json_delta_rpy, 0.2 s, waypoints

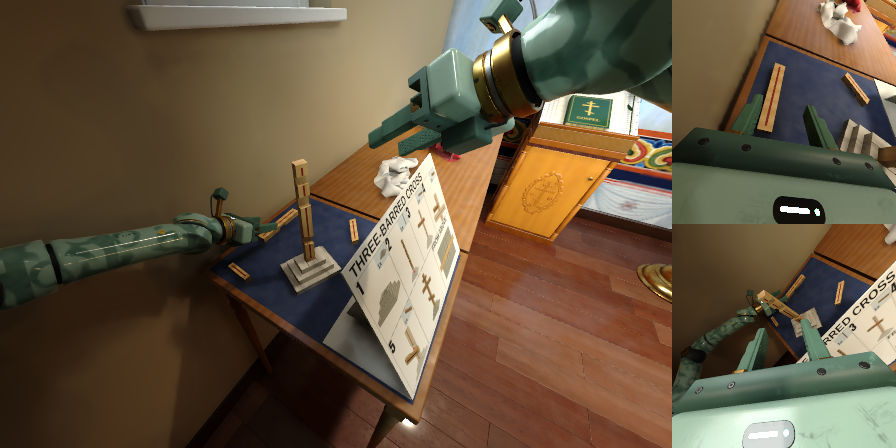R 495 -60 390, 51 58 -64, 44 -81 -39, 46. L 688 228 68, 75 -45 -49, -47 -88 10, 58. Base. Camera 174 4 523, 75 3 -66, 4 -100 0

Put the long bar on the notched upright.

{"right": {"position": {"x": 0.2, "y": -0.2, "z": -0.3}, "rotation": {"roll": -0.3, "pitch": -0.2, "yaw": 0.3}}, "left": {"position": {"x": 27.2, "y": 8.5, "z": -18.8}, "rotation": {"roll": 7.3, "pitch": 1.0, "yaw": -1.3}}, "base": {"forward": 0.1, "left": 0.4, "turn_left": 0.0}}
